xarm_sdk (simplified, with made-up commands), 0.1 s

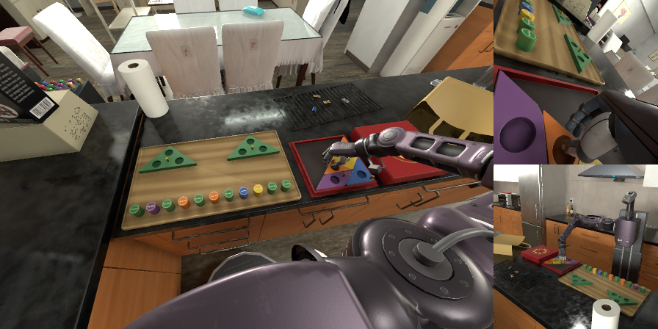R 357 -433 27, 3 3 -100, 78 62 4, 10, tips 12 25 104, 20 49 105, 5 48 105, -8 35 47, -18 35 42. Base. Head -19 56. Camera 118 -26 546, 54 -18 -83, -32 -95 0
arm.set_servo_cartesian([357.1, -432.8, 27.5, 177.8, -0.1, 128.4])
arm.set_gripper_position(110)
arm.move_thumb(12.3, 25.4, 104.2)
arm.move_index(19.6, 48.5, 105.2)
arm.move_middle(4.6, 48.3, 105.1)
arm.move_ring(-7.7, 35.1, 46.9)
arm.move_little(-18.3, 34.8, 42.4)
base.move(0.0, 0.0, 0.0)
head.move(-18.6, 55.6)

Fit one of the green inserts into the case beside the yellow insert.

arm.set_servo_cartesian([357.4, -433.0, 41.4, 177.8, -0.1, 128.4])
arm.set_gripper_position(421)
arm.move_thumb(12.3, 13.1, 104.2)
arm.move_index(19.5, 64.8, 105.1)
arm.move_middle(4.6, 65.0, 105.1)
arm.move_ring(-8.3, 34.1, 51.6)
arm.move_little(-17.9, 32.9, 45.4)
base.move(-0.1, -0.1, 0.0)
